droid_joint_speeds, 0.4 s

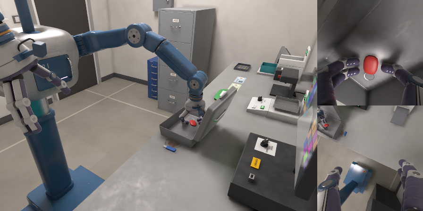R joints 172 13 102 3 -55 58, 540 -232 336, 25 25 -93, 46 -88 -12, 126, tips 0 -75 146, 12 74 147, -12 74 147. L joints 109 10 55 -12 -55 39, 667 348 8, -3 11 -99, -75 -66 -5, 43, tips 0 31 129, 12 -29 131, -12 -29 131. Torso joints 774. Camera 959 -437 556, -47 74 -48, 84 53 1

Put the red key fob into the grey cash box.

[0.00, 0.00, 0.00, 0.00, 0.00, 0.00, 0.00, 0.000, 0.000, 0.000, 0.000, 0.000, 0.000, 0.000, 0.000, 0.000, 0.13, 0.07, 0.14, -0.04, 0.03, -0.03, 0.66, 0.000, 0.000, 0.000, 0.000, 0.000, 0.000, 0.000, 0.000, 0.000, 0.000]
